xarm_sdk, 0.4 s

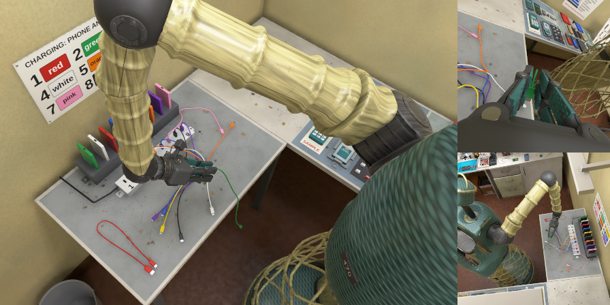R 400 -397 188, -80 -13 -59, -34 91 26, 15. Camera 506 108 1117, -17 -51 -84, -98 20 7
arm.set_servo_cartesian([400.2, -396.7, 187.7, 156.4, -50.3, -141.1])
arm.set_gripper_position(113)

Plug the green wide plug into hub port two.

arm.set_servo_cartesian([487.3, -383.4, 175.5, 164.6, -69.0, -140.7])
arm.set_gripper_position(42)
